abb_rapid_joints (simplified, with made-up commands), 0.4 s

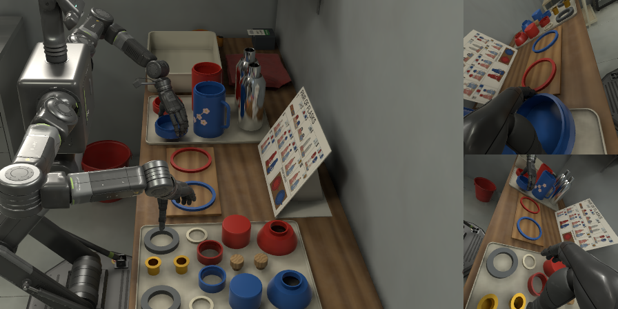R joints 55 97 -59 114 122 -60 -56, 325 -374 193, 0 0 -100, 43 90 0, 96, tips 15 -12 123, 21 106 124, 4 106 125, -13 107 122, -28 104 102. L joints 59 86 -85 122 93 -35 -33, 319 290 62, 0 0 -100, -52 86 0, 96, tips 16 21 118, 21 -114 119, 4 -115 120, -13 -113 118, -28 -105 102. Torso joints 318. Base. Camera 342 -1526 1181, 10 82 -57, 99 -9 4
T_ROB_R: MoveAbsJ [55.1,97.3,-58.9,114.4,122.1,-60.0,-56.4], v10, fine, tool0;
T_ROB_R: g_MoveTo 96.0;
T_ROB_R: Set_thumb [14.9,-12.0,123.1];
T_ROB_R: Set_index [21.1,105.7,124.2];
T_ROB_R: Set_middle [3.9,106.3,125.3];
T_ROB_R: Set_ring [-12.5,106.7,121.6];
T_ROB_R: Set_little [-28.2,104.4,102.2];
T_ROB_L: MoveAbsJ [58.9,86.2,-85.5,122.2,93.3,-34.6,-33.0], v10, fine, tool0;
T_ROB_L: g_MoveTo 96.0;
T_ROB_L: Set_thumb [15.7,21.1,118.1];
T_ROB_L: Set_index [21.4,-114.3,119.1];
T_ROB_L: Set_middle [3.8,-115.1,120.3];
T_ROB_L: Set_ring [-12.6,-113.3,117.5];
T_ROB_L: Set_little [-27.7,-105.4,101.6];
Set_torso [317.5];
Set_base [0.0,0.0,0.0];

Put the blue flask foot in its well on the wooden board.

T_ROB_R: MoveAbsJ [55.1,97.2,-59.0,114.3,122.2,-60.0,-56.5], v10, fine, tool0;
T_ROB_L: MoveAbsJ [63.2,70.7,-86.8,128.0,65.6,-40.5,4.5], v300, fine, tool0;
T_ROB_L: Set_thumb [13.3,7.6,122.2];
T_ROB_L: Set_index [20.2,-100.5,123.8];
T_ROB_L: Set_middle [4.3,-108.2,122.0];
T_ROB_L: Set_ring [-11.6,-109.3,119.5];
T_ROB_L: Set_little [-28.1,-106.0,101.4];
